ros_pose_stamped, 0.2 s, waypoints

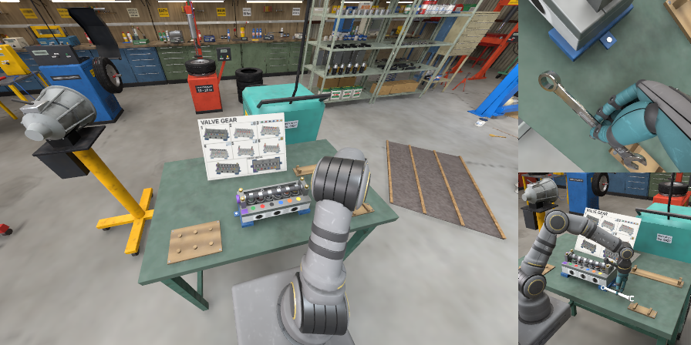R 327 -261 56, -62 1 -79, 79 0 -62, 0, tips 12 33 105, 19 45 105, 5 45 105. Base. Camera 19 138 652, 70 -18 -70, -24 -97 0
pose: {position: {x: 0.3270, y: -0.2609, z: 0.0564}, orientation: {x: -0.671, y: -0.666, z: 0.229, w: 0.234}}
gripper: {position: 0.0000}
thumb: {thumb_x: 0.0119, thumb_y: 0.0329, thumb_z: 0.1047}
index: {index_x: 0.0190, index_y: 0.0447, index_z: 0.1048}
middle: {middle_x: 0.0048, middle_y: 0.0454, middle_z: 0.1049}
base: {forward: 0.0000, left: 0.0000, turn_left: 0.000}

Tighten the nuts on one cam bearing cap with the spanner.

pose: {position: {x: 0.3320, y: -0.2003, z: 0.1264}, orientation: {x: -0.505, y: -0.763, z: 0.338, w: 0.223}}
thumb: {thumb_x: 0.0136, thumb_y: 0.0481, thumb_z: 0.0988}
index: {index_x: 0.0178, index_y: 0.0373, index_z: 0.1020}
middle: {middle_x: 0.0045, middle_y: 0.0397, middle_z: 0.1022}
